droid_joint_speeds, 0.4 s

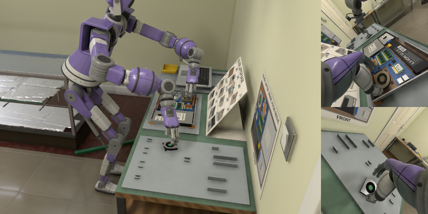R joints 107 75 -97 92 48 -75 99, 496 -521 858, -1 1 -100, 35 -94 -1, 63, tips 15 8 124, 23 86 126, 6 86 125, -10 40 66. L joints 95 13 -73 71 88 -64 -40, 534 -85 860, -1 1 -100, -1 100 1, 59, tips 15 -10 124, 23 -84 125, 6 -84 125, -10 -40 66. Torso joints 407. Base. Camera 607 -1606 1654, -13 85 -51, 99 17 2

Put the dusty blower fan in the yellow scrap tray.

[-0.02, 0.00, 0.00, -0.03, -0.01, 0.04, -0.02, 0.35, 0.000, 0.000, 0.000, 0.000, 0.000, 0.000, 0.000, 0.000, 0.000, 0.000, 0.000, 0.000, -0.01, -0.03, 0.00, -0.04, 0.02, 0.00, -0.05, 0.38, 0.000, 0.000, 0.000, 0.000, 0.000, 0.000, 0.000, 0.000, 0.000, 0.000, 0.000, 0.000, 0.000, 0.000, 0.000, 0.000]
